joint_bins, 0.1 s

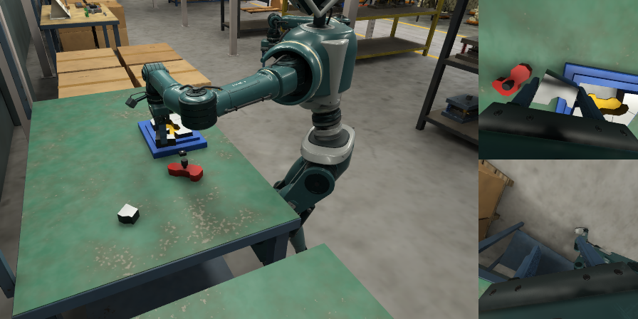R joints 90 95 -86 120 -88 94 -74, 322 -429 138, 0 -1 -100, -99 -16 1, 70. L joints 82 68 -83 106 -94 90 85, 435 343 98, 1 1 -100, 73 -68 0, 72. Torso joints 409. Base. Camera -203 1137 632, 34 -77 -54, -91 -41 1

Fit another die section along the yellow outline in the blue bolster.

129 128 129 128 129 130 128 163 132 115 125 119 129 129 145 145 126 128 128 128
